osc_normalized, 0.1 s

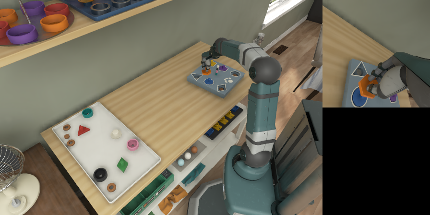R 303 -526 144, -8 -3 -100, 50 -87 -2, 7, tips 16 33 124, 24 54 125, 6 58 125. Base. Camera 315 545 898, 17 -67 -72, -97 -22 -2

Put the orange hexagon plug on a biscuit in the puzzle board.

[-0.118, -0.087, 0.010, 0.002, 0.001, -0.062, 1.00, 0.000, 0.000, 0.000, 0.000, 0.000, 0.000, 0.000, 0.000, 0.000, 0.000, 0.000, 0.000]
